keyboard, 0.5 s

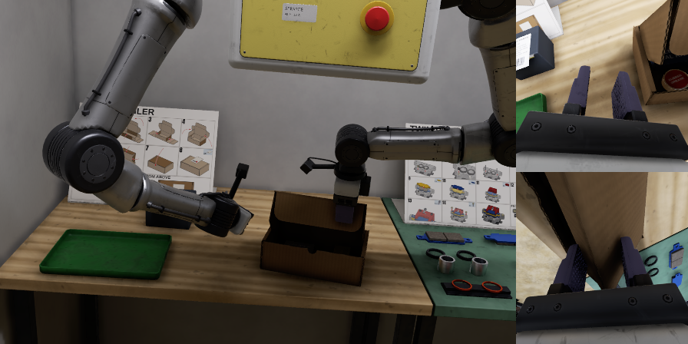R 233 504 1207, 6 97 23, 25 -23 94, 45. L -20 525 1206, 21 36 91, 86 38 -34, 30. Base. Camera 664, 2 33 94, 100 -6 0

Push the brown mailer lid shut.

R> a6 f32 s20 i17 l5 L> a62 r3 w25 i3 e5 j19
